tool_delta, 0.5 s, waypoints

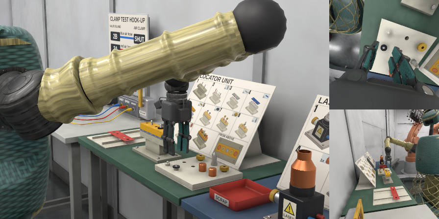R 37 426 1415, -1 100 0, 85 0 53, 37. Camera 520, 0 21 98, 100 0 0

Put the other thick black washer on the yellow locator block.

R498500547500499500500
